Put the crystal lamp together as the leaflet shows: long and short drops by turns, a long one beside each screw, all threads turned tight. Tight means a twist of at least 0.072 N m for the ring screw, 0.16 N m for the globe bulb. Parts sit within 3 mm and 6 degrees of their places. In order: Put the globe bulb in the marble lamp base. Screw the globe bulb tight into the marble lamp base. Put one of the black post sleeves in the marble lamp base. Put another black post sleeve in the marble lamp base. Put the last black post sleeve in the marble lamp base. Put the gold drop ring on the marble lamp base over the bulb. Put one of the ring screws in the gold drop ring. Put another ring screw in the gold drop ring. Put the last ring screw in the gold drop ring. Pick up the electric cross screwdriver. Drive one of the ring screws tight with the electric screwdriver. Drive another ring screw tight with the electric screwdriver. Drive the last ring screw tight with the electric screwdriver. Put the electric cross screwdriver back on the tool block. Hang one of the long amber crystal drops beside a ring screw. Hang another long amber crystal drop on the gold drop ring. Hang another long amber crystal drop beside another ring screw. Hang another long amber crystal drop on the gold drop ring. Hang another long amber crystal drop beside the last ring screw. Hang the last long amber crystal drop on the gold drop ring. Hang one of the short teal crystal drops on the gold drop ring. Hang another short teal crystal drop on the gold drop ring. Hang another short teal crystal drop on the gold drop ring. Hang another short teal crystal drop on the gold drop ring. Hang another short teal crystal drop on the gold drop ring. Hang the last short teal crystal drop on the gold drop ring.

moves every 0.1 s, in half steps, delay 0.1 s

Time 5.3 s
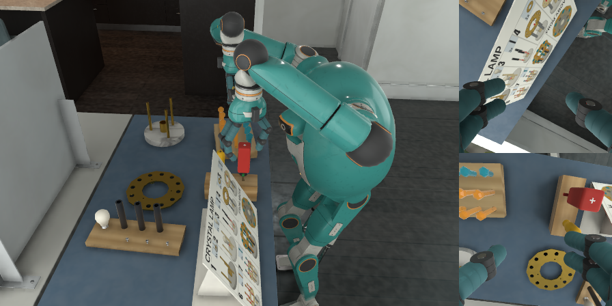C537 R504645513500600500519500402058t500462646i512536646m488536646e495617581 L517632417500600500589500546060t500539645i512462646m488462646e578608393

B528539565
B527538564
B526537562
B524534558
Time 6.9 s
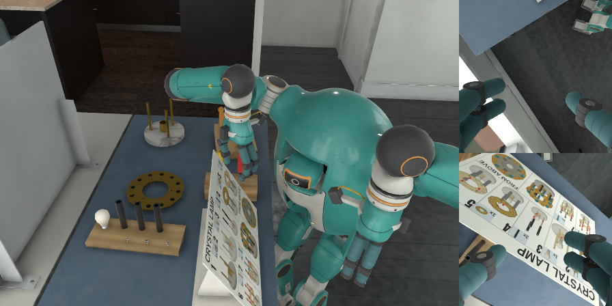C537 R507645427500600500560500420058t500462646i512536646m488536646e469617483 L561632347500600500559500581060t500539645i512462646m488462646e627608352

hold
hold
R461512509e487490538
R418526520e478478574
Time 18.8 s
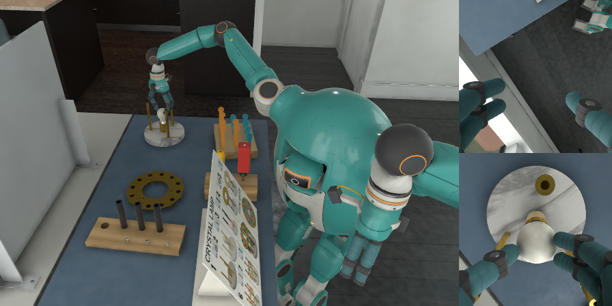C537 R432699592500600499589500454032t500476646i512525646m488525646e502615583 L561632347500600500559500581060t500539645i512462646m488462646e626608352

R500502500502506499500t500499500i500501500m500496500
R502502499502544499500i500501500m500496501
R500502500500586500500t500502499i500499500m500501500
R500502500500606500500t500508498i500495499m500498499
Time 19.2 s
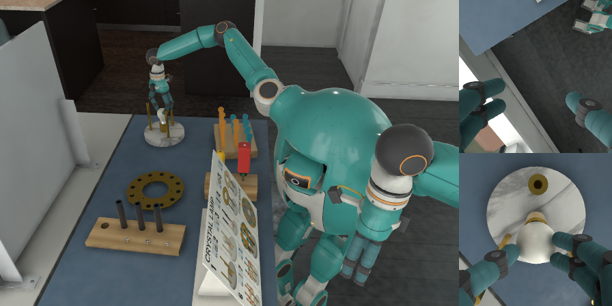C537 R433699592500600500576500435031t500475646i512525647m488521647e501614582 L561632347500600500559500581060t500539645i512462646m488462646e626608352

R501502502500608500500
R502502499500606500500m500497499
R502504499500608500500
R501504497500608500500
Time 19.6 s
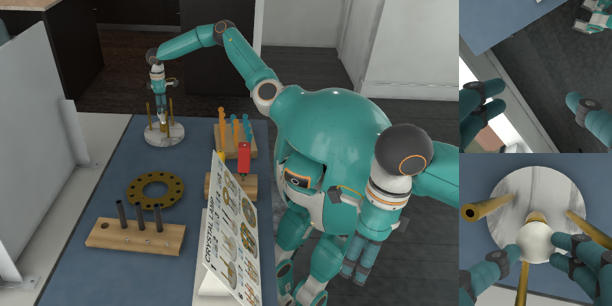C537 R432699592500600500504500400028t500477645i512523646m488521646e500613581 L561632347500600500559500581060t500539645i512462646m488462646e626608352

R501504497500608500500
R501504497500610500500
R500504496500608500500e500500500
R500504496500608500500
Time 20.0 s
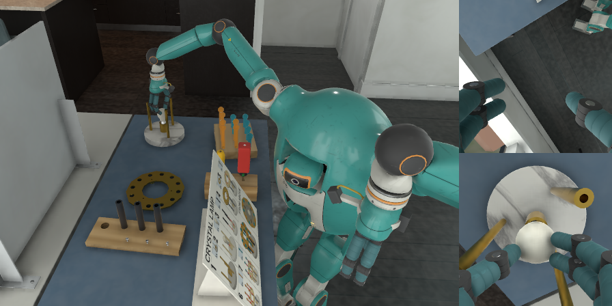C537 R433699593500600500430500429028t500477645i512523646m488521646e500612581 L561632347500600500559500581060t500539645i512462646m488462646e626608352

R500504496498608501500
R500504496498608501500
R498504494500608500500
R498504494500608500500
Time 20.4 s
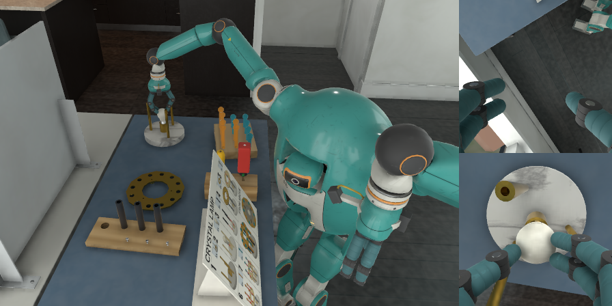C537 R433699593500600500400500503028t500477645i512523646m488522646e500611580 L561632347500600500559500581060t500539645i512462646m488462646e626608352

R497504497501608502500
R497506497501610502500
R497506499500608500500
R497506499500608500500
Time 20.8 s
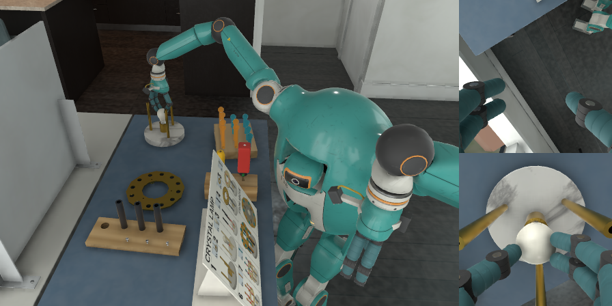C537 R433699592500600500433500575028t500478645i512523646m488522646e499610579 L561632347500600500559500581060t500539645i512462646m488462646e627608352

R497506499500608500500
R497506499501608502500
R498506501501608502500
R498506501500608500500
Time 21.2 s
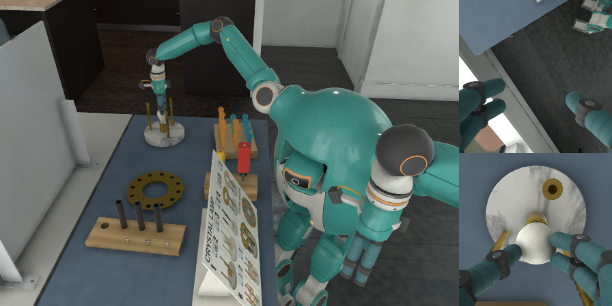C537 R433699592500600500509500600028t500478645i512523646m488522646e498609577 L561632347500600500559500581060t500539645i512462646m488462646e627608352

R498506501500608500500
R499506503502608499500
R501506502502608499500t500504499m500496499
R501506502500608500500
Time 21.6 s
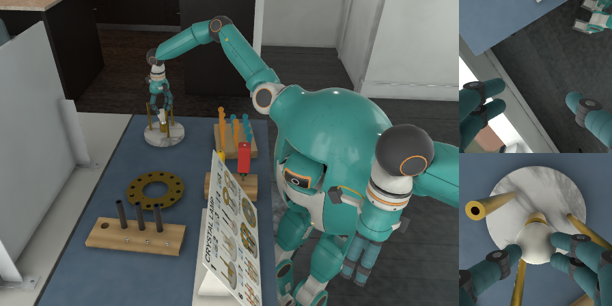C537 R432699592500600500579500562028t500478645i512523646m488522646e497608576 L561632347500600500559500581060t500539645i512462646m488462646e627608352

R501506502500602500500
R501506502502562499500
hold
hold
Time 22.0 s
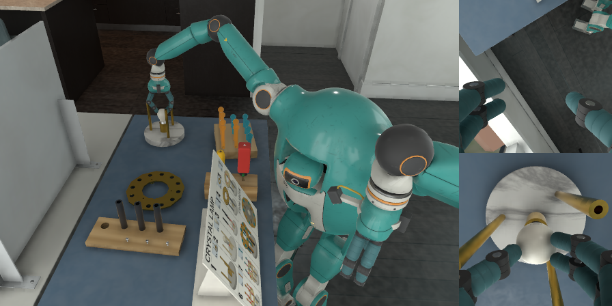C537 R432699592499600500600501508028t500477645i512523646m488522646e496607575 L561632347500600500559500581060t500539645i512462646m488462646e626608352

R503506501499500498500
hold
R503504501t500504499i500498499m500497499
R503498501t500501500i500499500m500499500
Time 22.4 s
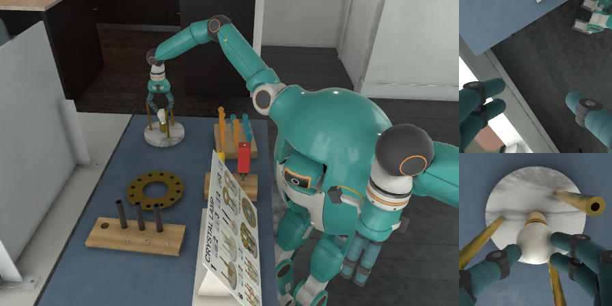C537 R432699592500600500600500507028t500477645i512523646m488522646e496607575 L561632347500600500559500581060t500539645i512462646m488462646e627608352

R501494502500490500500t500499500i500501500m500501500
R501494502500452500500t500498500i500503500m500503500
R500496500500412500500t500497500
R499500498500392500500
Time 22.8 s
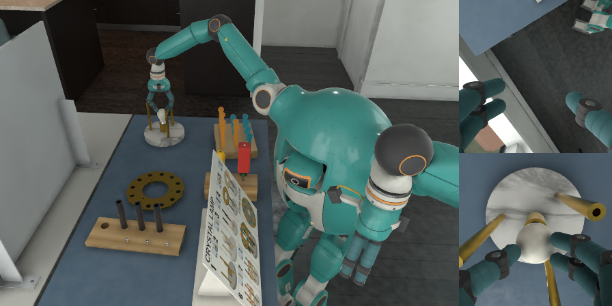C537 R433698592500600500595500531030t500476645i512524646m488523646e497607575 L561632347500600500559500581060t500539645i512462646m488462646e626608352

R500500500500390500500t500498500m500502500
R500500500500390500500i500501501
R500500500499388498500
R499500498497388499500
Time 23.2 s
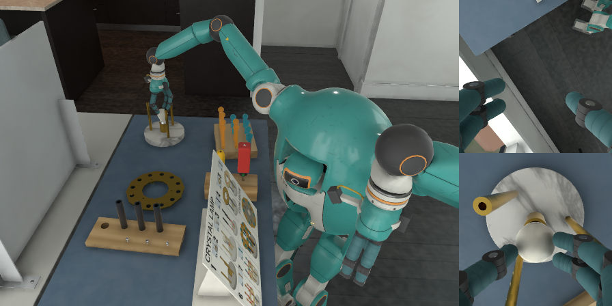C537 R433698592500600500541500591035t500474645i512525646m488525646e498608577 L561632347500600500559500581060t500539645i512462646m488462646e627608352

R498500501498388501500m500501501
R500500500500390500500
R500500500500390500500
R500500500500390500500
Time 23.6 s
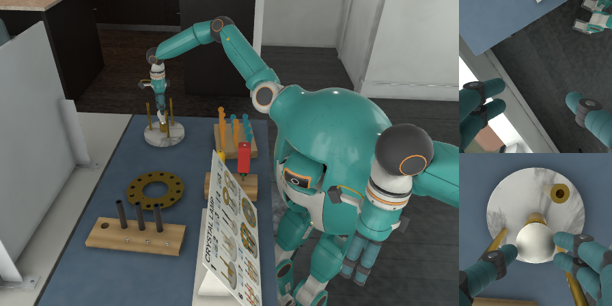C537 R433698592500600500459500591035t500473645i512526647m488526647e499609578 L561632347500600500559500581060t500539645i512462646m488462646e627608352

R500500500500388500500
R500500500500388500500
R498500501499390498500
R497498499497388499500
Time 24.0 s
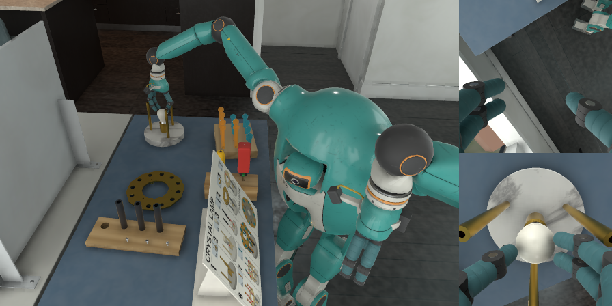C537 R433698592500600500405500530035t500473645i512525647m488526647e500611579 L561632347500600500559500581060t500539645i512462646m488462646e626608352

R499500498499388498500i500501500
R500500500500390500500e508510510
R497500497500388500500
R497500499500388500500
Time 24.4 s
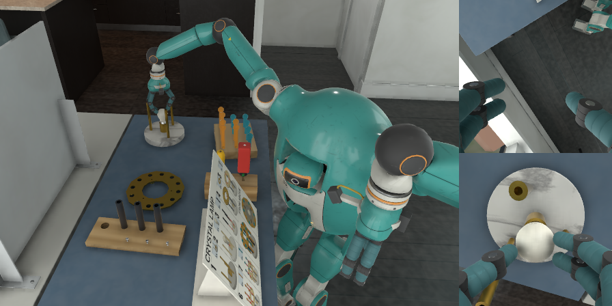C537 R433698592500600500414500448035t500473645i512526647m488525647e501612581 L561632347500600500559500581060t500539645i512462646m488462646e626608352

R501500502500390500500
R501500502499390498500
R500500500499390498500
R499500498500390500500
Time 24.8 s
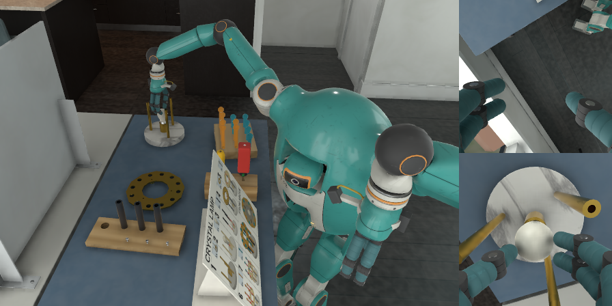C537 R433698592500600500481500402035t500473645i512526647m488525647e501614582 L561632347500600500559500581060t500539645i512462646m488462646e626608352

R500500500500388500500
R500500500500388500500
R502500499500388500500
R500498500500388500500
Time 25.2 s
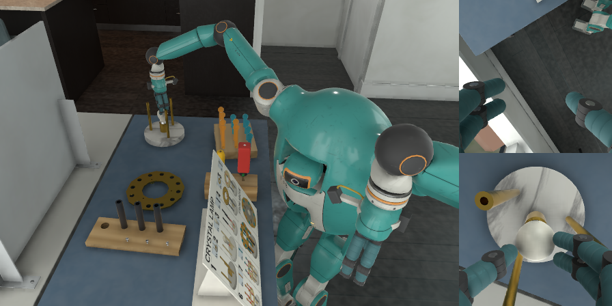C537 R432698592500600500560500420035t500473645i512525647m488525647e502614583 L561632347500600500559500581060t500539645i512462646m488462646e626608352

R500500500499394498500m500502500
R500500500500436500500
R500500500500478500500
R500500500
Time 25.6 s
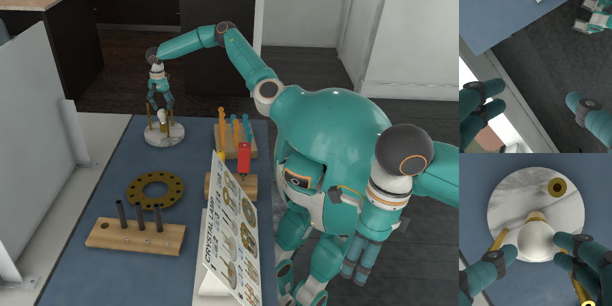C537 R433698592500600500595500469035t500473645i512525647m488526647e502615583 L561632347500600500559500581060t500539645i512462646m488462646e626608352

hold
R500502500t500504500i500495500m500495500
R500506500t500505500
R500512500i500495500m500495500
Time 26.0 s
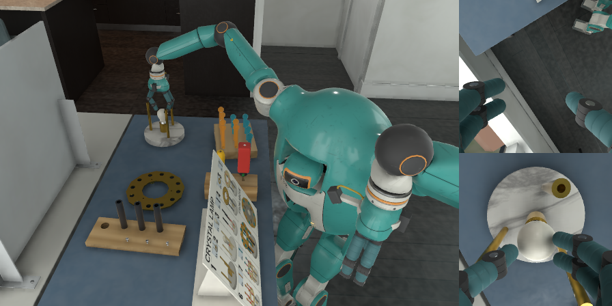C537 R432699592500600500595500469029t500476645i512522647m488523647e502615583 L561632347500600500559500581060t500539645i512462646m488462646e626608352

Rt500505500i500494500m500495500
R500504500500508500500t500499500i500499500m500498500
R500504500500546500500t500505498i500495498m500496498
R500506500500588500500t500506498m500496498
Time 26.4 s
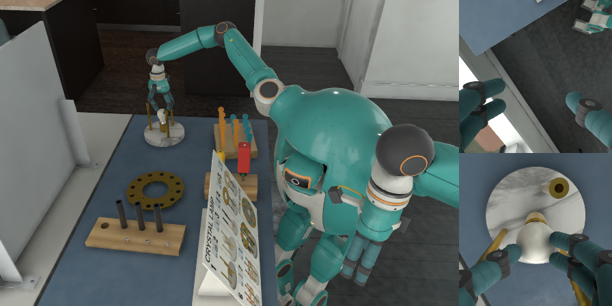C537 R433699592500600500590500456027t500477645i512522647m488521647e501615583 L561632347500600500559500581060t500539645i512462646m488462646e626608352

R500506500501608502500
R500504500501612502500
R500506500500614500500e497502499
R499506498500614500500
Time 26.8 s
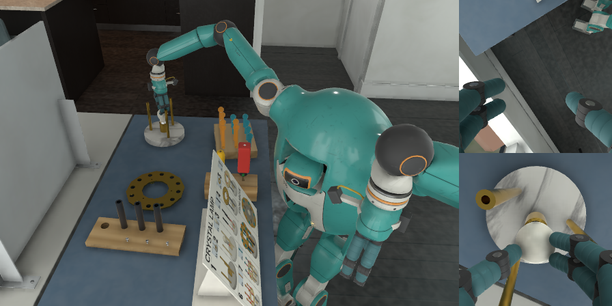C537 R433700592500600500529500404027t500478645i512522646m488521646e501614582 L561632347500600500559500581060t500539645i512462646m488462646e626608352

R499506498500614500500
R499506498500612500500
R499506498500612500500
R501506497500612500500
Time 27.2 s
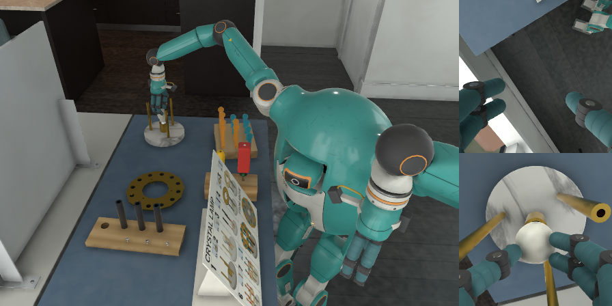C537 R433700592500600500448500415027t500478645i512522646m488521646e500613581 L561632347500600500559500581060t500539645i512462646m488462646e626608352

R501506497500614500500
R499506498500612500500
R499506496498612501500
R499506496498612501500
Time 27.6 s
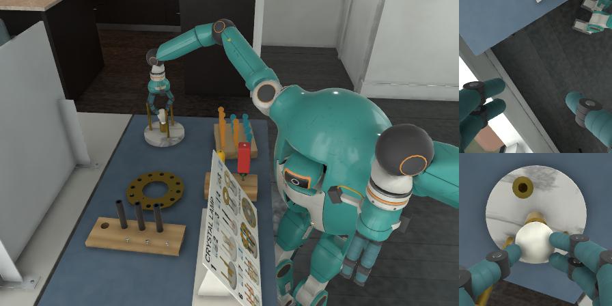C537 R433700592500600500402500482026t500478645i512521646m488521647e500612580 L561632347500600500559500581060t500539645i512462646m488462646e626608352

R498506501500614500500
R498508501500614500500
R500508500500614500500
R499508503499614498500
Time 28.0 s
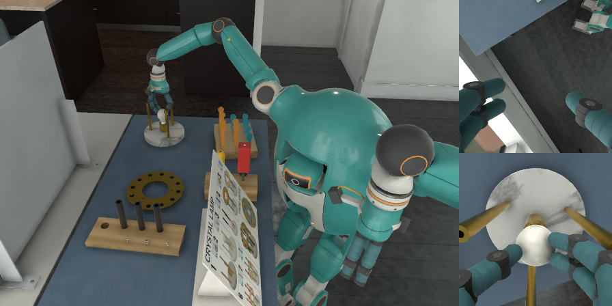C537 R433700592499600500422499562026t500478645i512521646m488522646e499611579 L561632347500600500559500581060t500539645i512462646m488462646e626608352

R501508502499612498500
R501508502500612500500
R503508501500612500500
R503508501501614497500
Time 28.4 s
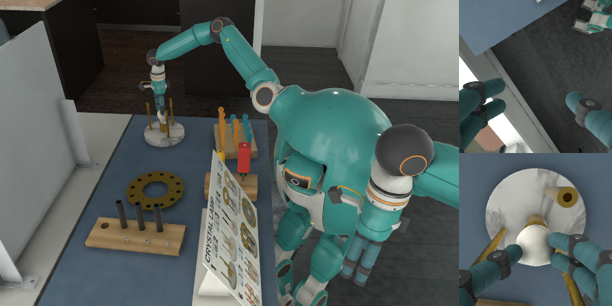C537 R432700592499600500493500600026t500478645i512521646m488522646e498609578 L561632347500600500559500581060t500539645i512462646m488462646e626608352

R503508501501614497500
R504508499500612500500
R504508499500614500500e497500499
R504508499499614498500
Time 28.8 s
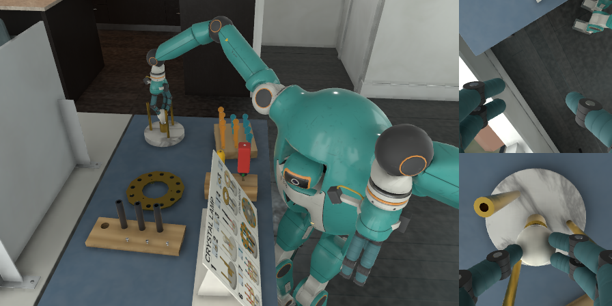C537 R432700592499600500571501571026t500478645i512521646m488522646e497609577 L561632347500600500559500581060t500539645i512462646m488462646e626608352

R504508499499612498500
R504508499500604500500
R503508497499568498500
R501508497499524498500
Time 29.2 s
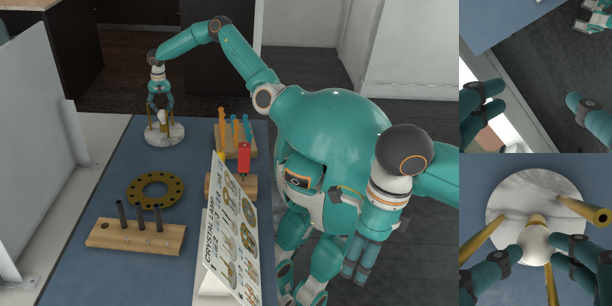C537 R432700592499600500600501509026t500478645i512521646m488522646e496608575 L561632347500600500559500581060t500539645i512462646m488462646e626608352

hold
hold
R501502497t500503499i500497499m500496499
R501496497499492498500t500501500i500499500m500499500
R501494497499454498500t500499500i500501500m500501500
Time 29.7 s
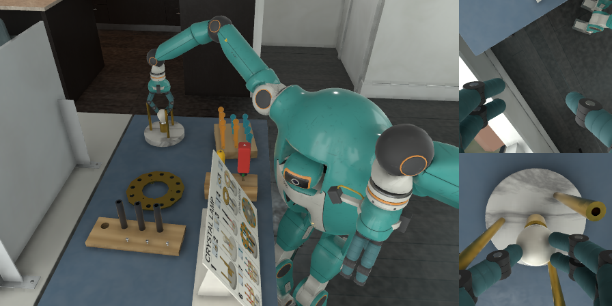C537 R432700592500600500600500508026t500478645i512521646m488522646e497608575 L561632347500600500559500581060t500539645i512462646m488462646e626608352

R501496497500412500500t500498500i500503500m500503500
R501500497498392501500t500496500i500504500m500504500
R500500500498388501500
R498500501500388500500t500497500i500503500
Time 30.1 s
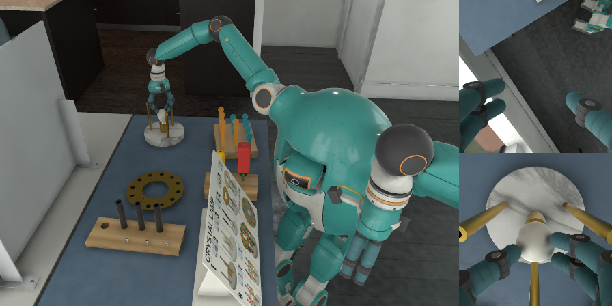C537 R433699592500600499574501567031t500476645i512523646m488525646e498609577 L561632347500600500559500581060t500539645i512462646m488462646e626608352

R498500501500390500500
R500500500500390500500
R501500502500388500500
R500500500499390498500
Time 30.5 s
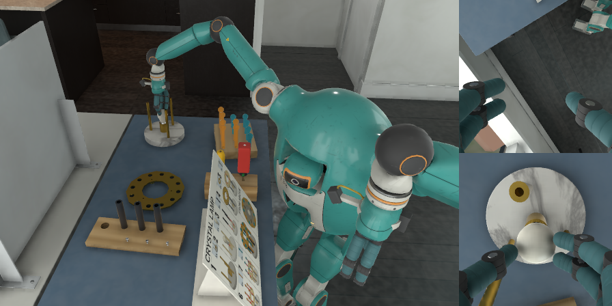C537 R433699592500600500500500600035t500474645i512526646m488525646e499610578 L561632347500600500559500581060t500539645i512462646m488462646e626608352

R500500500499388498500
R500500500500388500500
R499500498498388501500
R500498500498390501500
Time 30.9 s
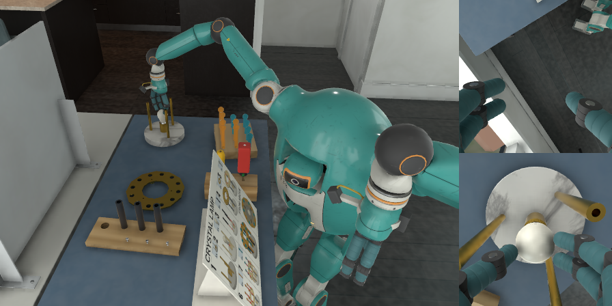C537 R433699592500600500425500566035t500474645i512526646m488525646e499611579 L561632347500600500559500581060t500539645i512462646m488462646e626608352

R500500500500388500500
R497500497500388500500
R497502497499388498500
R497500499499390498500
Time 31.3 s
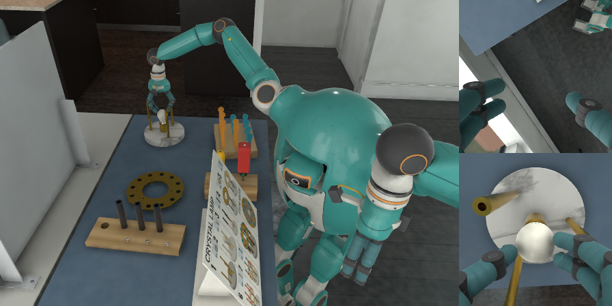C537 R433699593500600500401500488034t500474645i512525646m488524646e500612580 L561632347500600500559500581060t500539645i512462646m488462646e626608352

R497500497500388500500m500504501
R500500500500388500500
R500500500500388500500m500501500
R500500500500390500500e504510509
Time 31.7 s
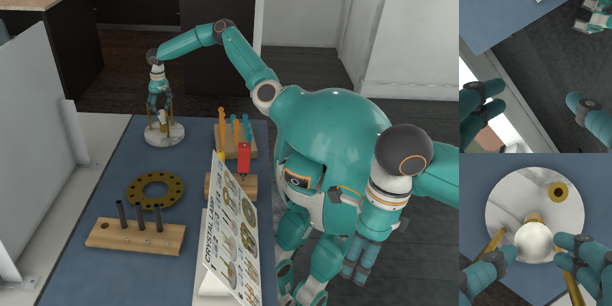C537 R432699592500600500443500418035t500474645i512526646m488526647e501613581 L561632347500600500559500581060t500539645i512462646m488462646e626608352

R500500500499390498500
R500500500499390498500
R500500500500388500500
R502500499500388500500
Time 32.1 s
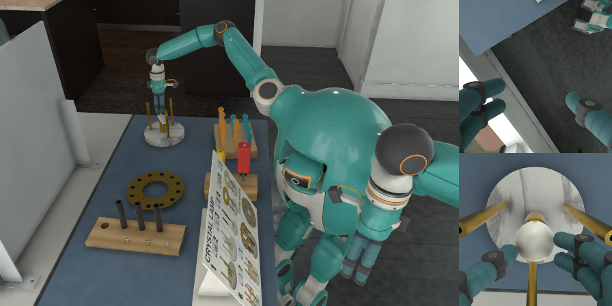C537 R432699592500600500523500403035t500474645i512524646m488526646e501614582 L561632347500600500559500581060t500539645i512462646m488462646e626608352

R502500499500390500500
R500498500500390500500
R502502499500396500500
R500500500500434500500
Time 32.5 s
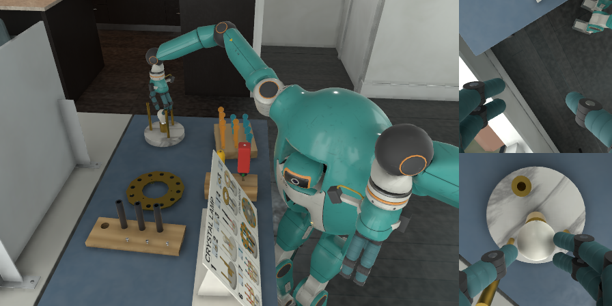C537 R433699592500600500588500452035t500474645i512526646m488526646e502615583 L561632347500600500559500581060t500539645i512462646m488462646e626608352

R500500500500476500500
hold
hold
R498506501t500503500i500497500m500496500
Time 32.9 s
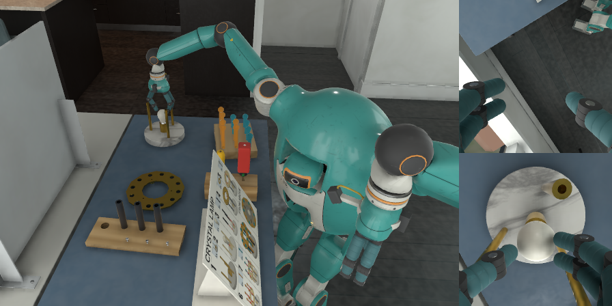C537 R433699592500600500595500470035t500474645i512526646m488526646e502615583 L561632347500600500559500581060t500539645i512462646m488462646e627608352

R500510500t500504500i500496500
R500508500m500496500
R500504500500508500500t500504500i500500501m500496500
R500504500500546500500t500499500m500500501
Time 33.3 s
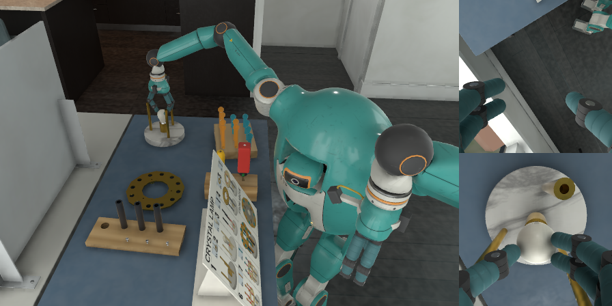C537 R433701592500600500595500469029t500477645i512523646m488523646e501616583 L561632347500600500559500581060t500539645i512462646m488462646e627608352

R500504500500588500500t500504499i500496499m500497499
R500504500500608500500
R500502500500612500500t500506499i500495499m500496499
R499504496500614500500
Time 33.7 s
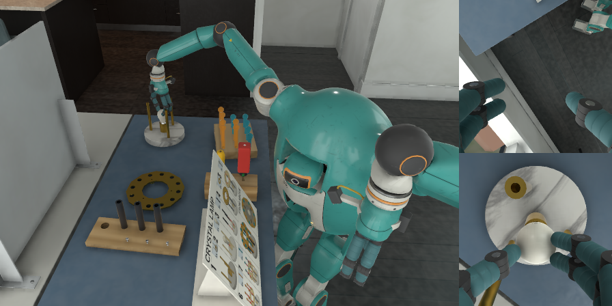C537 R433701592500600499558499418028t500478645i512523646m488523647e501614582 L561632347500600500559500581060t500539645i512462646m488462646e626608352

R499504496502614499500t500504499e499500498
R499504498502612499500m500496499
R499504498501612502500
R499504498501614502500
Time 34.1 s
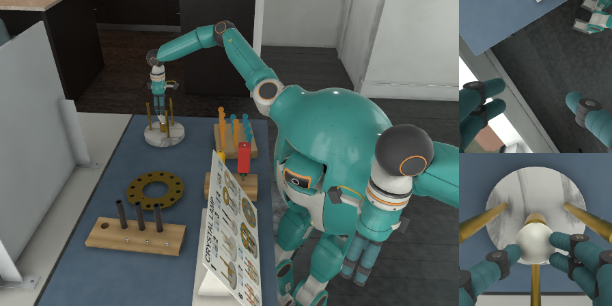C537 R433701592500600500477500403027t500477645i512522646m488521646e501614582 L561632347500600500559500581060t500539645i512462646m488462646e626608352

R499504498500612500500
R499506498499612498500
R501506497500614500500i500498499
R500506496500612500500
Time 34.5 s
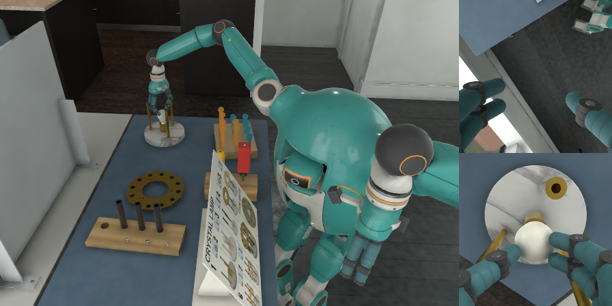C537 R433700592500600500412500453027t500477645i512521646m488520646e500613581 L561632347500600500559500581060t500539645i512462646m488462646e626608352

R500506496500612500500t500505499
R497506503500614500500i500498500
R498506505499614498500
R500506504500614500500
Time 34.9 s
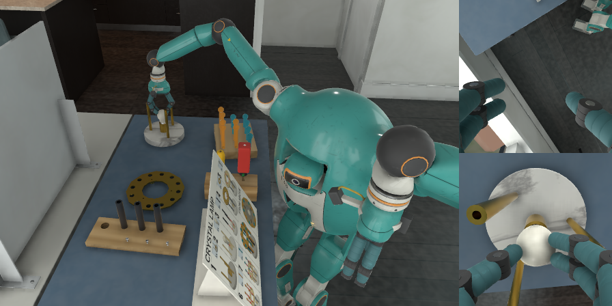C537 R432700591500600500406500533026t500478645i512520646m488523647e499611579 L561632347500600500559500581060t500539645i512462646m488462646e627608352

R503508507499614498500
R501506504499614498500m500496499
R503506503499614498500
R502508499500614500500
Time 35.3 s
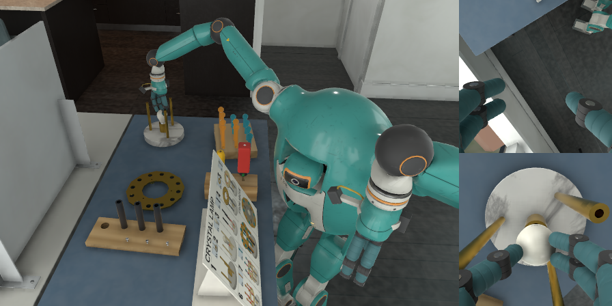C537 R433700592500600500462500593025t500478645i512521646m488520646e498610578 L561632347500600500559500581060t500539645i512462646m488462646e626608352

R499508498502614499500
R498506501502614499500
R498506501502614499500m500497499
R503508501500614500500
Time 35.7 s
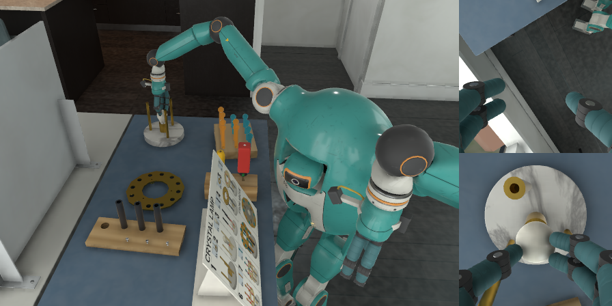C537 R432700592500600500544500590026t500479645i512522646m488521646e497609577 L561632347500600500559500581060t500539645i512462646m488462646e626608352

R503506501500614500500
R503506501500612500500e497500499
R503508501500604500500
R503506501500566500500
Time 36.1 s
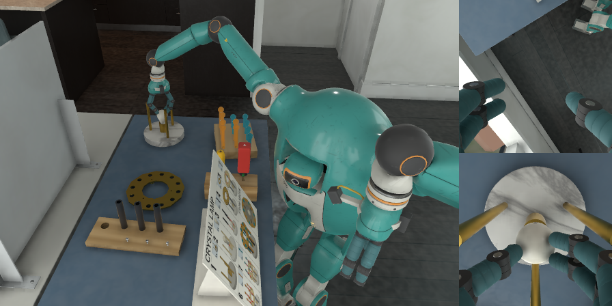C537 R432700592499600500596501527025t500478645i512521647m488521646e497608576 L561632347500600500559500581060t500539645i512462646m488462646e626608352

R503506501499524498500
Ri500498499m500498500
hold
Rt500503499i500499499
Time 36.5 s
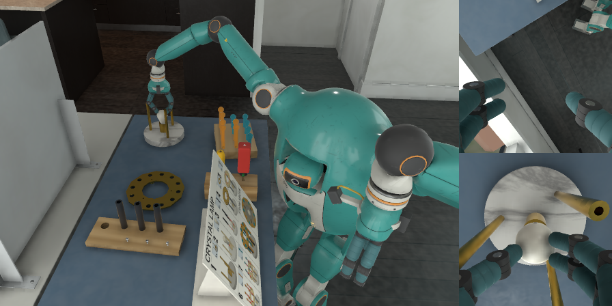C537 R432700592499600499600501508026t500478645i512521646m488521646e496608576 L561632347500600500559500581060t500539645i512462646m488462646e626608352

R503500501t500501500i500499500m500499500
R503494501502492499500t500499500i500501500m500501500
R503494501500452500500t500498500i500503501m500503500
R502496499500410500500t500497500i500504501m500504500
R500500500500390500500
